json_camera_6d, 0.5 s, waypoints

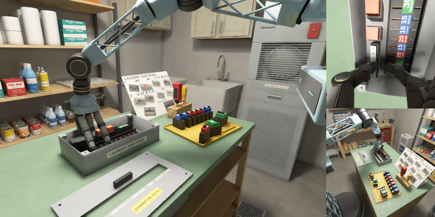R -324 102 765, -10 92 38, 73 33 -60, 18, tips 0 -21 175, 30 124 157, 0 20 178, -30 122 159. Camera 424, 1 -95 -31
{"arm": {"position": [-0.324, 0.102, 0.765], "rotation": [0.676, -0.216, 0.705, 0.730, 0.329, -0.600], "gripper": 0.018, "thumb": [0.000, -0.021, 0.175], "index": [0.030, 0.124, 0.157], "middle": [0.000, 0.020, 0.178], "ring": [-0.030, 0.122, 0.159]}}

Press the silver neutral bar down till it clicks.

{"arm": {"position": [-0.322, 0.101, 0.762], "rotation": [0.674, -0.219, 0.705, 0.733, 0.309, -0.605], "gripper": 0.022, "thumb": [0.000, -0.026, 0.177], "index": [0.030, 0.125, 0.157], "middle": [0.000, 0.022, 0.178], "ring": [-0.030, 0.124, 0.157]}}
